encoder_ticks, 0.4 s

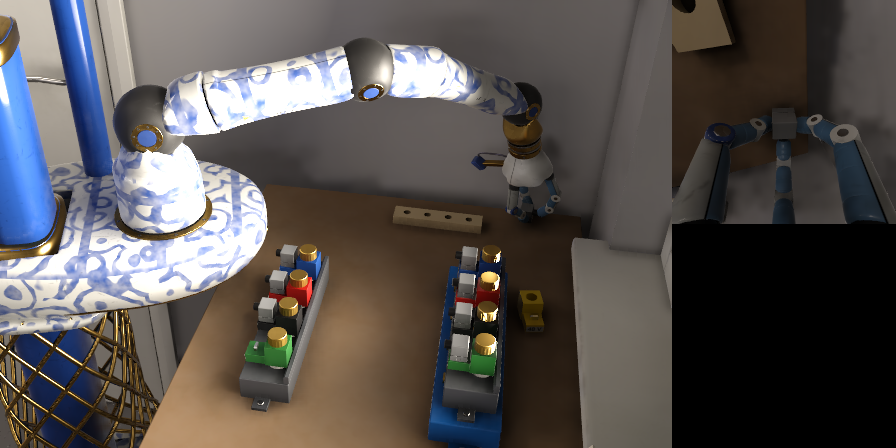R joints 3 73 27 50 -30 48 -12, 742 107 849, 24 8 -97, 81 53 25, 24, tips 0 -21 146, 17 11 145, -16 9 145. Torso joints 586. Base. Camera 199 -1165 1758, 10 81 -58, 99 -13 0
2082,2880,2357,2613,1708,2592,1908,24,0,-21,146,17,11,145,-16,9,145,586,0,0,2048

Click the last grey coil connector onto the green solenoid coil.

2097,2789,2306,2722,1772,2603,2141,9,0,-6,139,0,-2,135,1,-1,136,586,0,0,2048
